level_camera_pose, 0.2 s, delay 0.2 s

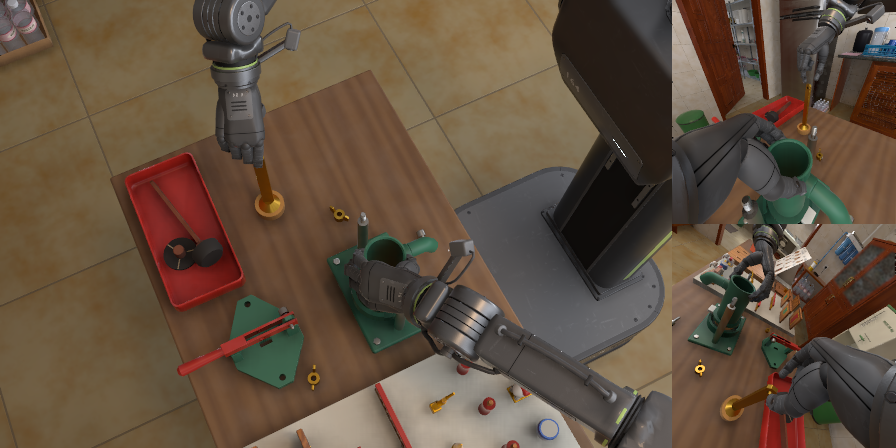R -136 945 516, 0 100 0, 6 0 -100, 15, tips 13 20 105, 13 58 106, 5 36 62, -8 34 56, -18 33 50. L 42 980 363, 6 77 63, 100 -1 -8, 51, tips 13 -8 105, 18 -72 106, 3 -72 105, -11 -67 102, -23 -68 92. Base. Camera 1148, -2 92 39, 100 3 0
R466736379500600500506500400015t500500500i500500500m500500500r500500500l500500500 L511745341506577563600499492051t500500500i500500500m500500500r500500500l500500500 B500500500

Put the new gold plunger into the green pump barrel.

R466742379499600500508500400004t500507500i501490500r500500499l499500500 L510747341506578562600499491036t506450479i499530493m501518497r502508499
